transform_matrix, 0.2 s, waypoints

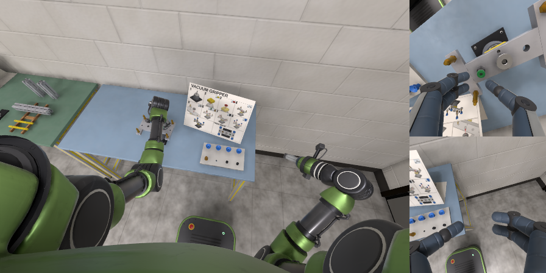R 443 -329 332, 59 -13 -80, -20 -98 1, 44, tips 0 -31 129, 12 30 131, -12 30 131. L 630 359 160, 3 -5 -100, 57 82 -3, 28, tips 0 22 144, 12 -23 146, -12 -22 146. Base. Camera 102 13 969, 51 9 -85, 18 -98 0
right matrix: 0.780 -0.204 0.592 0.443 -0.158 -0.979 -0.130 -0.329 0.606 0.008 -0.796 0.332; gripper: 0.044; thumb: 0.000 -0.031 0.129; index: 0.012 0.030 0.131; middle: -0.012 0.030 0.131
left matrix: -0.821 0.571 0.025 0.630 0.569 0.820 -0.053 0.359 -0.051 -0.029 -0.998 0.160; gripper: 0.028; thumb: 0.000 0.022 0.144; index: 0.012 -0.023 0.146; middle: -0.012 -0.022 0.146
base: 0.000 0.000 0.000

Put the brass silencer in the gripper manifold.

right matrix: 0.779 -0.204 0.593 0.443 -0.159 -0.979 -0.129 -0.330 0.606 0.007 -0.795 0.332
left matrix: -0.758 0.619 0.208 0.624 0.629 0.777 -0.019 0.313 -0.173 0.117 -0.978 0.169; gripper: 0.032; thumb: 0.000 0.024 0.145; index: 0.012 -0.024 0.146; middle: -0.012 -0.024 0.146
